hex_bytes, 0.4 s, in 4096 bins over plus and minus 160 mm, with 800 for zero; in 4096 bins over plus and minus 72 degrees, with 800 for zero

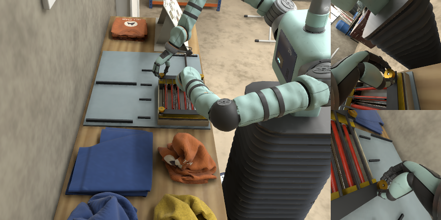R 21 846 1220, -1 100 0, -86 0 -51, 18, tips 11 22 104, 19 54 105, 5 53 104. L 204 846 983, 1 100 0, -86 1 -51, 17, tips 12 -25 104, 20 -56 105, 5 -54 104. Base. Camera 927, 3 66 75, 100 -5 0

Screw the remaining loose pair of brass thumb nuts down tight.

7EF7F88078067F3BFCBF07D374183580B84D8087FD8488128018067FC7FF7F5BFAC017F88DC84080A79381B7FF79E81C800800800
